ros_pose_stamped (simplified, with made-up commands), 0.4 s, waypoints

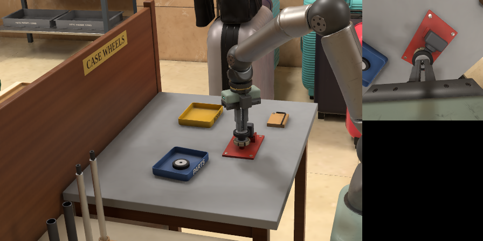R 450 -158 84, 0 0 -100, -78 -62 0, 8. Base. Camera 29 1478 885, 32 -85 -42, -94 -33 -6
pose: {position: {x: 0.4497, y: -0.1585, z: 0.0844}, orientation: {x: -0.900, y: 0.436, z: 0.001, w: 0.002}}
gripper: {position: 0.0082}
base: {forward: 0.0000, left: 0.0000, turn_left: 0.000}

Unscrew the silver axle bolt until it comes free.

pose: {position: {x: 0.4491, y: -0.1593, z: 0.0844}, orientation: {x: -0.900, y: 0.437, z: -0.003, w: -0.001}}
gripper: {position: 0.0004}
base: {forward: 0.0000, left: 0.0001, turn_left: 0.000}
